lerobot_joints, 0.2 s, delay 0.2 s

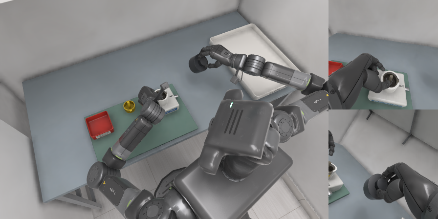R joints 125 106 -125 135 -132 25 -145, 415 -331 1080, 57 18 -80, 76 23 60, 30, tips 15 25 124, 21 71 125, 4 70 125, -12 66 122, -28 68 109. L joints 53 16 -61 118 20 -85 102, 449 -80 1010, 15 -63 -76, -97 -23 0, 18, tips 15 -24 124, 16 -70 125, 6 -43 74, -10 -40 66, -22 -39 60. Torso joints 322. Base. Camera 3 218 1825, 38 -30 -88, -62 -79 0
{"right_j1.pos": 125.4, "right_j2.pos": 106.3, "right_j3.pos": -125.2, "right_j4.pos": 135.1, "right_j5.pos": -131.5, "right_j6.pos": 25.4, "right_j7.pos": -145.0, "right_grip.pos": 32, "right_thumb_x.pos": 15.5, "right_thumb_y.pos": 25.3, "right_thumb_z.pos": 123.8, "right_index_x.pos": 21.3, "right_index_y.pos": 71.1, "right_index_z.pos": 125.2, "right_middle_x.pos": 3.9, "right_middle_y.pos": 70.2, "right_middle_z.pos": 125.4, "right_ring_x.pos": -12.4, "right_ring_y.pos": 65.8, "right_ring_z.pos": 121.8, "right_little_x.pos": -27.6, "right_little_y.pos": 68.2, "right_little_z.pos": 108.9, "left_j1.pos": 52.8, "left_j2.pos": 16.3, "left_j3.pos": -60.7, "left_j4.pos": 118.0, "left_j5.pos": 19.7, "left_j6.pos": -85.2, "left_j7.pos": 102.0, "left_grip.pos": 19, "left_thumb_x.pos": 15.0, "left_thumb_y.pos": -23.8, "left_thumb_z.pos": 124.4, "left_index_x.pos": 15.6, "left_index_y.pos": -69.9, "left_index_z.pos": 125.3, "left_middle_x.pos": 6.2, "left_middle_y.pos": -43.5, "left_middle_z.pos": 74.5, "left_ring_x.pos": -9.7, "left_ring_y.pos": -40.1, "left_ring_z.pos": 66.3, "left_little_x.pos": -21.5, "left_little_y.pos": -39.0, "left_little_z.pos": 60.0, "t1.pos": 322.4, "forward.pos": 0.0, "left.pos": 0.0, "turn_left.pos": 0.0}

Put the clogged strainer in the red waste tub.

{"right_j1.pos": 125.5, "right_j2.pos": 106.3, "right_j3.pos": -125.2, "right_j4.pos": 135.1, "right_j5.pos": -131.5, "right_j6.pos": 25.3, "right_j7.pos": -144.9, "right_grip.pos": 17, "right_thumb_x.pos": 20.4, "right_thumb_y.pos": 64.4, "right_thumb_z.pos": 106.7, "right_index_x.pos": 20.5, "right_index_y.pos": 47.6, "right_index_z.pos": 117.9, "right_middle_x.pos": 4.6, "right_middle_y.pos": 55.6, "right_middle_z.pos": 120.2, "right_ring_x.pos": -12.4, "right_ring_y.pos": 65.1, "right_ring_z.pos": 121.8, "right_little_x.pos": -27.5, "right_little_y.pos": 68.1, "right_little_z.pos": 108.8, "left_j1.pos": 51.5, "left_j2.pos": 14.2, "left_j3.pos": -62.6, "left_j4.pos": 114.3, "left_j5.pos": 17.1, "left_j6.pos": -82.3, "left_j7.pos": 101.8, "left_grip.pos": 14, "left_thumb_x.pos": 15.0, "left_thumb_y.pos": -28.5, "left_thumb_z.pos": 123.9, "left_index_x.pos": 15.5, "left_index_y.pos": -65.9, "left_index_z.pos": 124.8, "left_middle_x.pos": 6.2, "left_middle_y.pos": -43.4, "left_middle_z.pos": 73.4, "left_ring_x.pos": -9.7, "left_ring_y.pos": -40.7, "left_ring_z.pos": 66.0, "left_little_x.pos": -21.4, "left_little_y.pos": -39.0, "left_little_z.pos": 59.0, "t1.pos": 322.4, "forward.pos": 0.1, "left.pos": 0.1, "turn_left.pos": 0.0}
